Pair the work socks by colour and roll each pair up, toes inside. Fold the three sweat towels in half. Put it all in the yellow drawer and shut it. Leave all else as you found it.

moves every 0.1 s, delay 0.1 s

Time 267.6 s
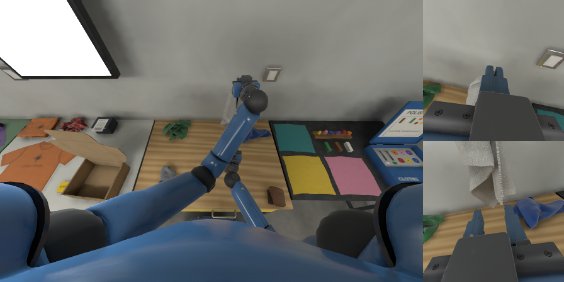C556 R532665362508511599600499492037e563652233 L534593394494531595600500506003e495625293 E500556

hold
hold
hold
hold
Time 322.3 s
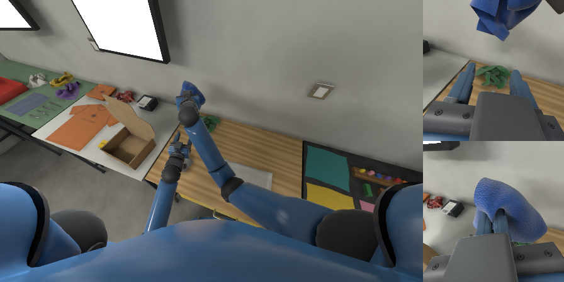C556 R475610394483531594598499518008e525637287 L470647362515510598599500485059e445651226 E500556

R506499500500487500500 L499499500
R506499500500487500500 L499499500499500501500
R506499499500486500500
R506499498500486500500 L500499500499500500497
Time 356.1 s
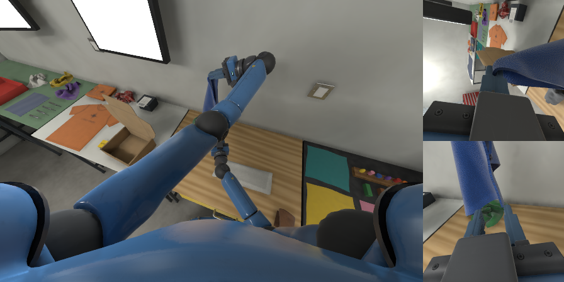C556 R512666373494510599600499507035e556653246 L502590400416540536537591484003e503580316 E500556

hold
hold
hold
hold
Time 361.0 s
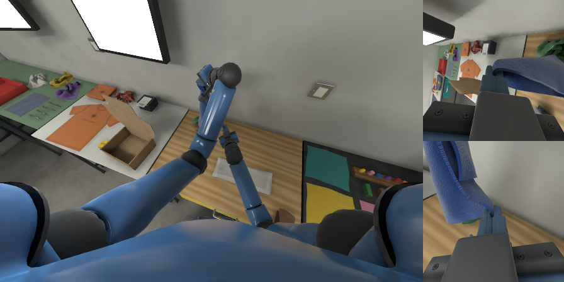C556 R524660382488523597591464520004e555653250 L489596396454554570559578479003e487618306 E500556

R509492494498497490500 L490505492503505487500
R509492495498497491500 L491507491501501485500
R508492495498497491500 L491507492501500485500
R508492495498497490500 L490507492501500485500
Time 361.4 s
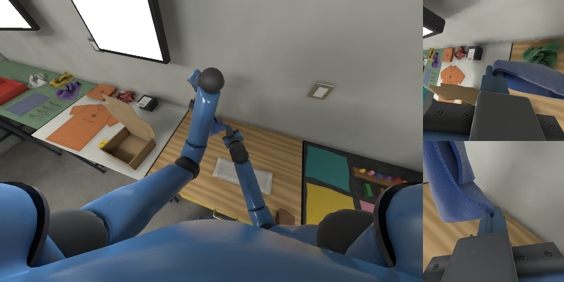C556 R528656379487529595582450527004e556653248 L484599393472559575574563478003e478626304 E500556

R508492495498497490500 L490508491500500484500
R508491494498497491500 L490508490500500484500
R508491494498497491500 L491508490500500485500
R507492495498498491500 L492508490501500485500
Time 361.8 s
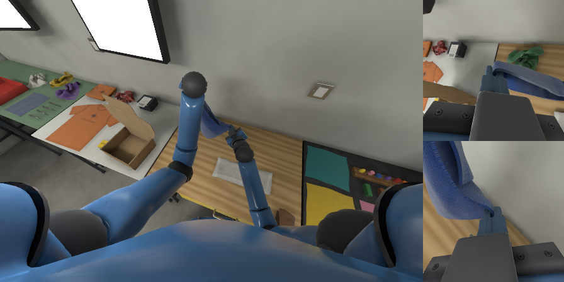C556 R531653377487534593574441532004e556653247 L480602389485564576586546478003e473629302 E500556

R507491495498498491500 L492508490501499484500
R507490495498497491500 L492508491500499484500
R506491495497497491500 L492508491500500485500
R506492496497497491500 L493508490501500485500
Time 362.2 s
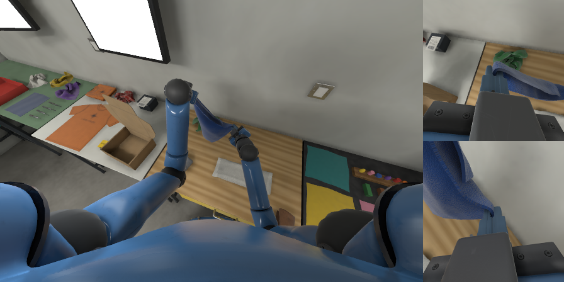C556 R534649375488539591564433537004e556653247 L477606385500565576594525479003e465634299 E500556

R505491495498497491500 L493508490501500484500
R505491495498497491500 L494508491500500484500
R504491495498497491500 L494509491497500486500
R503491495498497491500 L494509490494499487500
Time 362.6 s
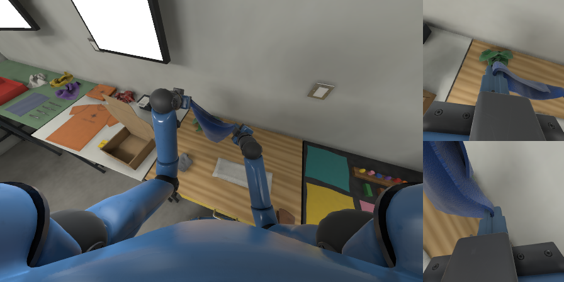C556 R537645373489544589552426542004e556653249 L474610381515563576598502479003e458639294 E500556

R503491495498498491500 L494509490492499487500
R504491495498498492500 L495510490491500488500
R504491495498497492500 L495510490491500488500
R503491495498497492500 L495510490491499487500
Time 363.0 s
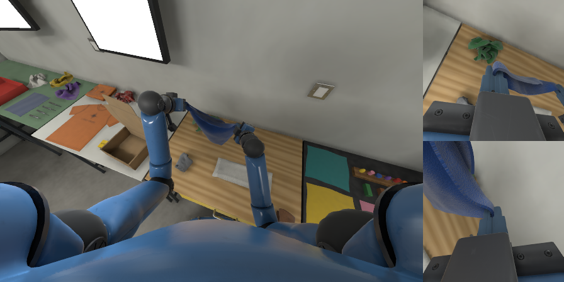C556 R538641371492548587540421547004e556653251 L471614376527568568596481481003e453641292 E500556

R502491494498498492500 L495510490490499487500
R502491494498498492500 L495510490490500488500
R503491494498497492500 L495510491491500488500
R503491494498497492500 L496510491491499488500
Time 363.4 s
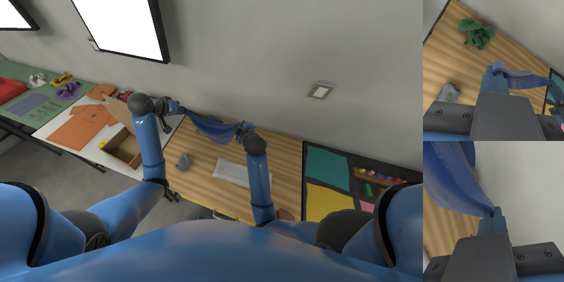C556 R539638368494551586528419551004e555653253 L469619372540571558591461486003e448641291 E500556

R502491494498498492500 L497510490490499488500
R501491494498498492500 L497510490490500487500
R501491494498497492500 L496510491491500487500
R501491494498497491500 L496509491491499488500
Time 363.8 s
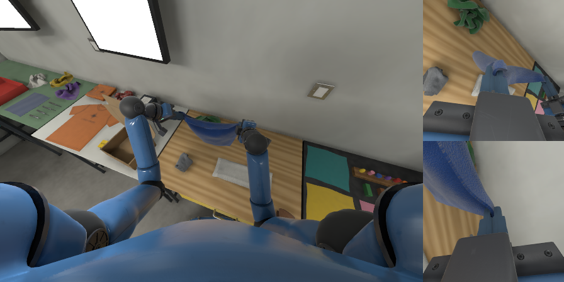C556 R540634365497554584516417554004e554653256 L467623368553570548582442494003e444643288 E500556

R500490494498497491500 L497510491490499488500
R500491494498497492500 L498509491491500488500
R501493496499498494500 L499507493493500490500
R500495497499499496500 L499505495495500494500
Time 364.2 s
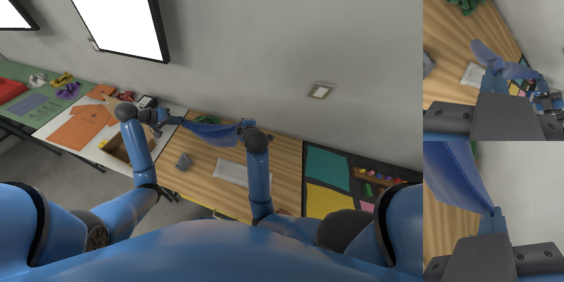C556 R540630363501557582503418557004e553652259 L466628364565565539570429504003e441644285 E500556

R500497498 L500503497497500497500
L500500499
hold
hold
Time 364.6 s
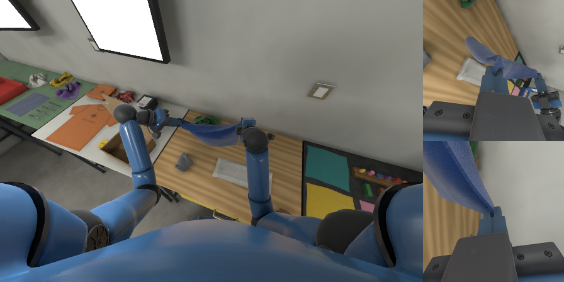C556 R540629362502557582500418557004e553652260 L466629363567564537567426506003e440644284 E500556

hold
hold
L500500500
hold
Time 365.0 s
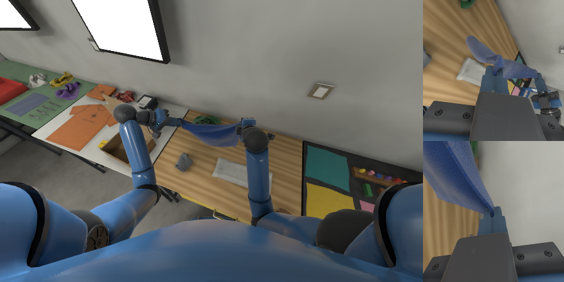C556 R540629362501557582501418557004e553652260 L466629363567564537567426506003e440644284 E500556

hold
hold
hold
hold
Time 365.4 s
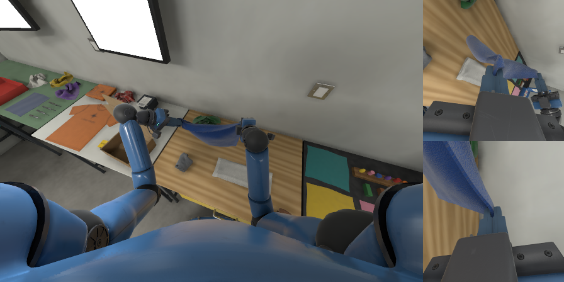C556 R540629362501557582501418557004e553652260 L466629363567564537567426506003e440644284 E500556

hold
hold
hold
hold
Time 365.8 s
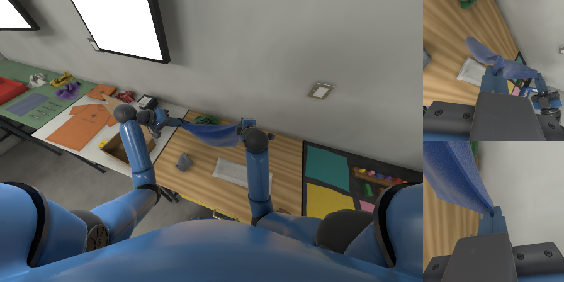C556 R540629362501557582501418557004e553652260 L466629363567564537567426506003e440644284 E500556

hold
hold
hold
hold
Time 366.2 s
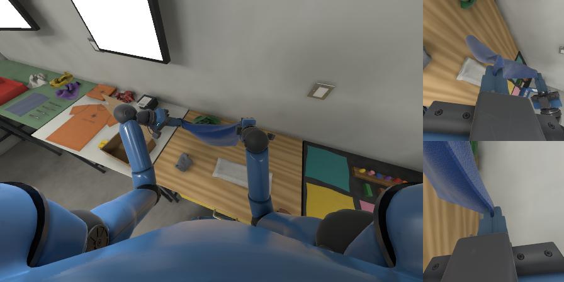C556 R540629362501557582501418557004e553652260 L466629363567564537567426506003e440644284 E500556

hold
hold
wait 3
L500500500498498498500
L500500500495496496500
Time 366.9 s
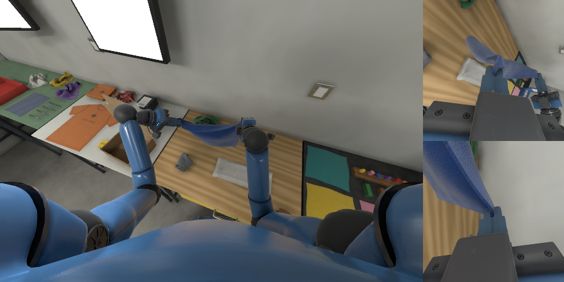C556 R540629362501557582501418557004e553652260 L466629363567564537567426506003e440644284 E500556

L499500499491495494500
L499500499489494493500
L499500499488494492500
L500500499488493492500
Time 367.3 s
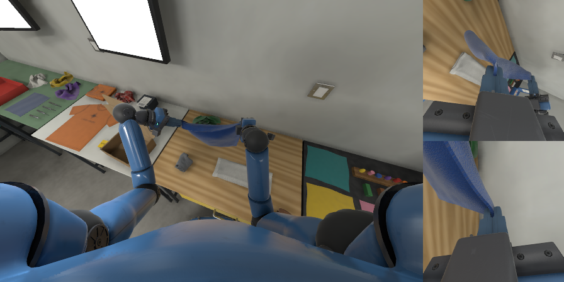C556 R540629362501557582501418557004e553652260 L466629363570563534560423520003e439644284 E500556

L500500499488493492500
L500499499488493492500
L499499500488493492500
L499500500488494492500
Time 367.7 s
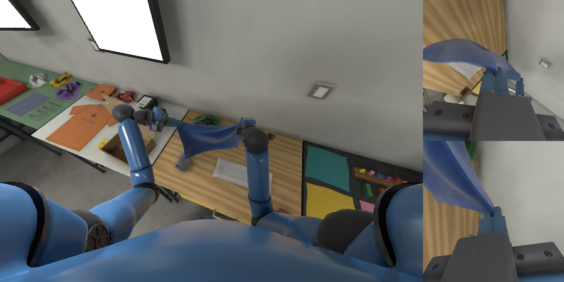C556 R540629362501557582501418557004e553652260 L466629363574560530547422541003e438644285 E500556

L500500500488494492500
L500500500488493492500
L499499499488493492500
L499499499488493492500
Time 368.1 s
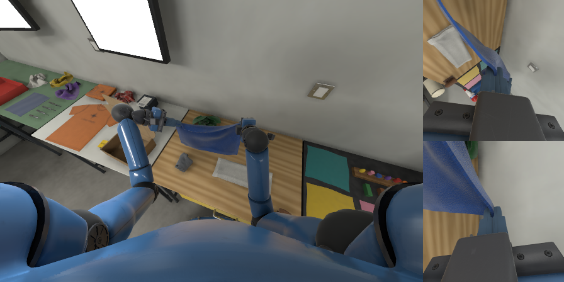C556 R540629362501557582501418557004e553652260 L466629363578556527532426559003e437643285 E500556

L500500500488493492500
L500500500488493492500
L500499500488493492500
L499499500488493492500
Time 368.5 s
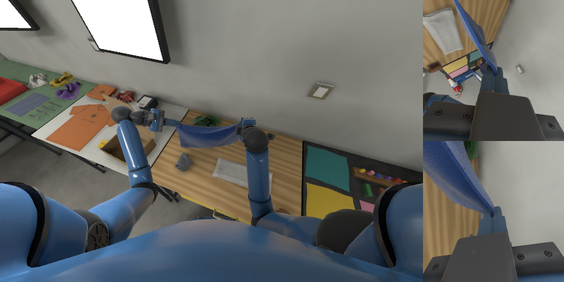C556 R540629362501557582501418557004e553652260 L465629363582551525517436575003e437644285 E500556

L499500500488493492500
L499500500488494492500
L500499500488494492500
L500499500488493492500
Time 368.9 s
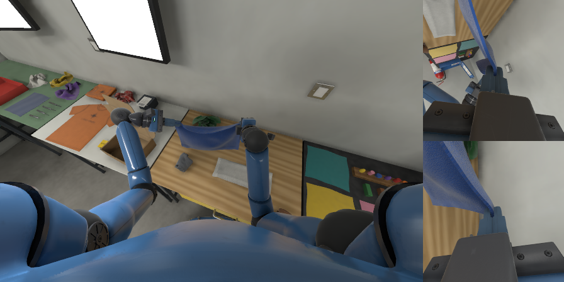C556 R540629362501557582501418557004e553652260 L465629363586545525501450587003e436644284 E500556

L499500500488493492500
L499500500488493492500
L499499500488493492500
L499499500489494492500
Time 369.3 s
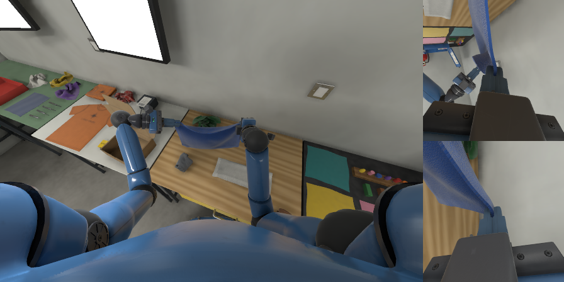C556 R540629362501557582501418557004e553652260 L465629363588539526487468594003e436645282 E500556

L499499500491495494500
L500499500493496496500
L500500500
hold
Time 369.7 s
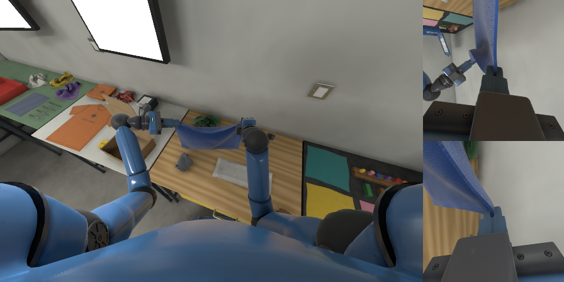C556 R540629362501557582501418557004e553652260 L465629363589535528477483596003e436645281 E500556

hold
hold
hold
hold
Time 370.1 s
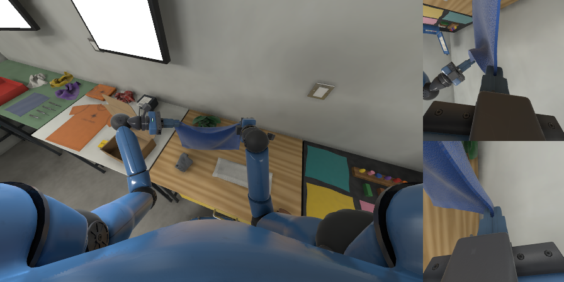C556 R540629362501557582501418557004e553652260 L464629363590535528477484596003e436645280 E500556

hold
hold
hold
hold
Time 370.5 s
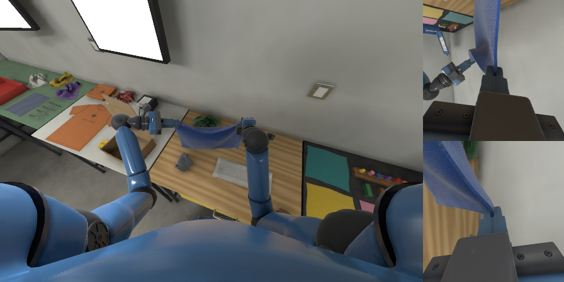C556 R540629362501557582501418557004e553652260 L464629363589535528477484596003e436645280 E500556

hold
hold
hold
hold
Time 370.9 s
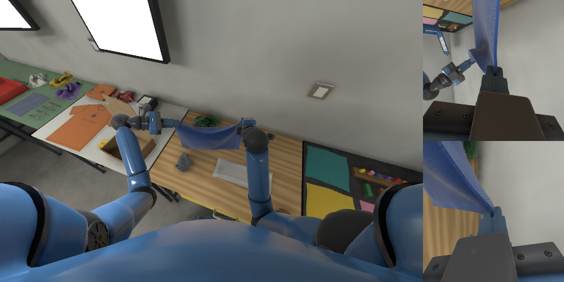C556 R540629362501557582501418557004e553652260 L464629363590535528477484596003e436645280 E500556

hold
hold
hold
hold
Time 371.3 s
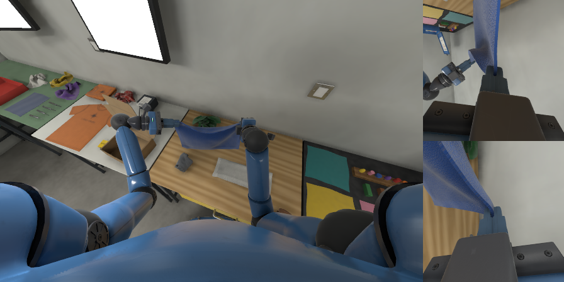C556 R540629362501557582501418557004e553652260 L464629363589535528477484596003e436645280 E500556

hold
hold
hold
hold
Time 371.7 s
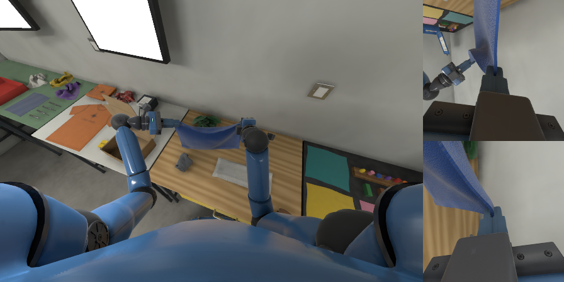C556 R540629362501557582501418557004e553652260 L464629363589535528477484596003e436645280 E500556

hold
hold
hold
hold
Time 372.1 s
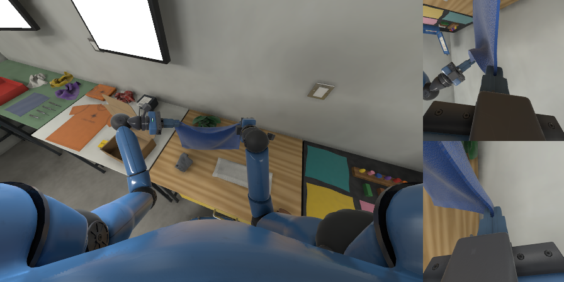C556 R540629362501557582501418557004e553652260 L464629363589535528477484596003e436645280 E500556

hold
B499500500
B494500496
B483501487
B470502477
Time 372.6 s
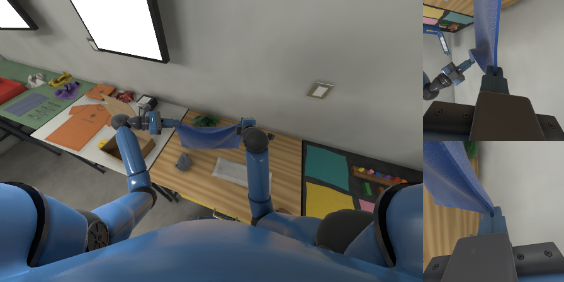C556 R540629362502558582501418558004e553652260 L465629363590535528477484596003e436645280 E500556

B459503469
B450504463
B443505458
B439506455
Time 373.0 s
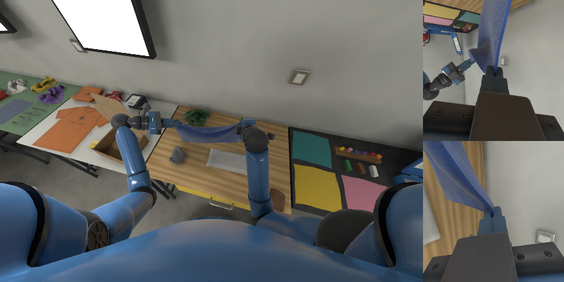C556 R540629362501558582501418558004e552652264 L464629363589535528477484596003e435645282 E500556

B438506453
B440506454
B445505457
B452504463
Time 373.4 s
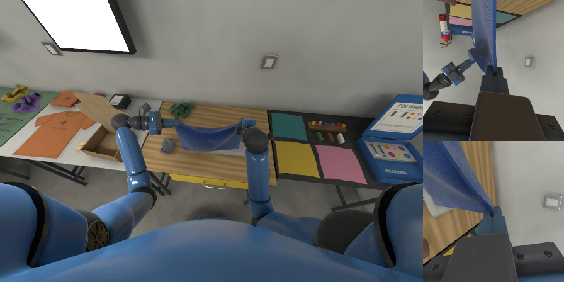C556 R540628363501557582501418557004e553652261 L464629364589535528476483596003e436646281 E500556

B460503469
B471503477
B483501487
hold
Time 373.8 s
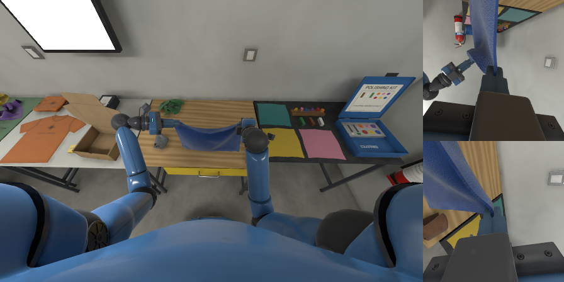C556 R540628363501557582501418557004e553652262 L464628364589535528476483596003e436646282 E500556

hold
hold
hold
hold
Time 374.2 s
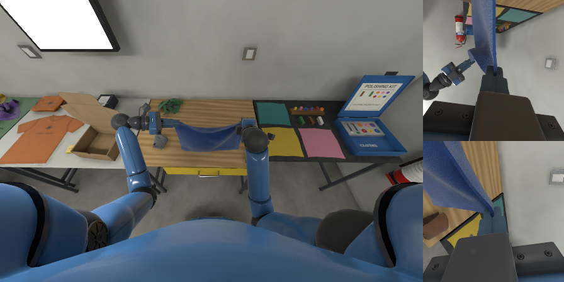C556 R540629362501558582500418558004e553652259 L464629363589535528476484596003e436645279 E500556

hold
hold
hold
hold
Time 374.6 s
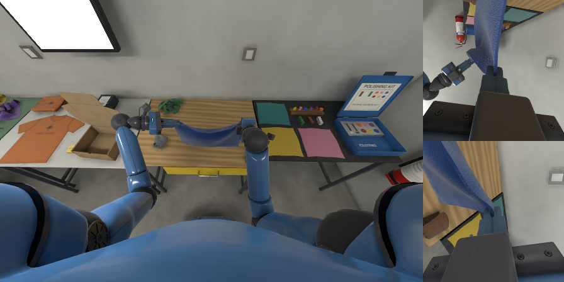C556 R540628363501557582500418557004e553652261 L464629364589535528476483596003e436646281 E500556

hold
hold
hold
hold
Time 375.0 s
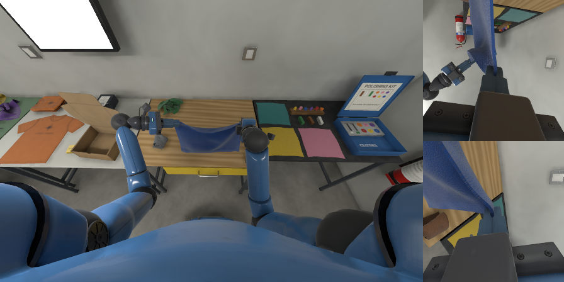C556 R540629362501557582500418557004e553652260 L464629363589535528476484596003e436645280 E500556

hold
hold
hold
hold
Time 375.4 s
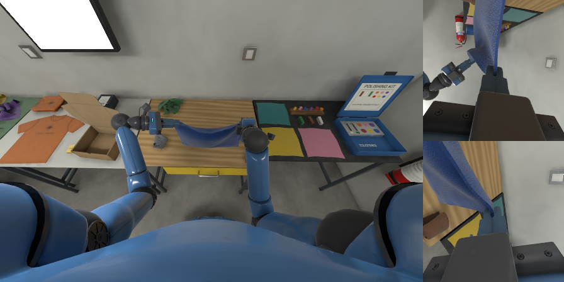C556 R540629362501557582500418557004e553652260 L464629363589535528476484596003e436645280 E500556

hold
hold
hold
hold
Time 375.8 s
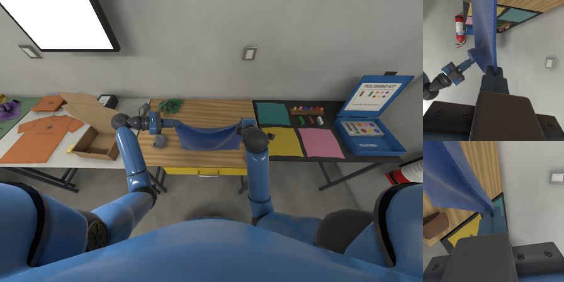C556 R540629362501557582500418557004e553652260 L464629363589535528476484596003e436645280 E500556

hold
hold
hold
hold
